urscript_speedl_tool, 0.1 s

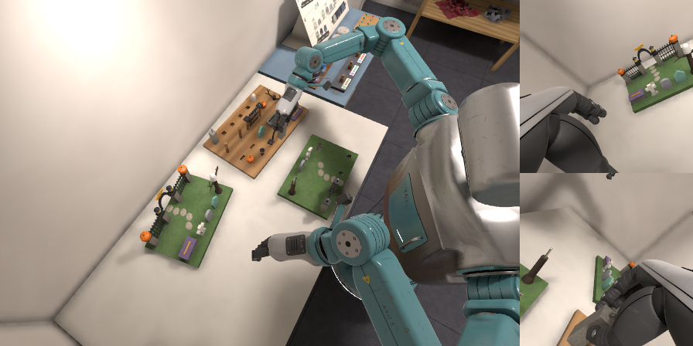R 60 753 558, -13 98 -17, -59 -21 -78, 17, tips 16 29 124, 21 62 125, 5 61 125. L 41 618 113, 0 100 0, 100 0 0, 96, tips 15 12 123, 21 -106 124, 4 -106 125. Base. Camera 941, -2 89 45, 100 2 0

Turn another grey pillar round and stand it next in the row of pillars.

speedl(in_tool([0.106, -0.017, 0.005, 0.00, 0.15, -0.73]), a=5) # right
rq_move(249) # right
set_thumb([0.000, 0.000, 0.000]) # right
set_index([0.000, 0.000, 0.000]) # right
set_middle([0.000, 0.000, 0.000]) # right
speedl(in_tool([0.000, 0.000, 0.000, 0.00, 0.00, 0.00]), a=5) # left
rq_move(0) # left
set_thumb([0.000, 0.000, 0.000]) # left
set_index([0.000, 0.000, 0.000]) # left
set_middle([0.000, 0.000, 0.000]) # left
set_base([0.000, 0.000, 0.00])
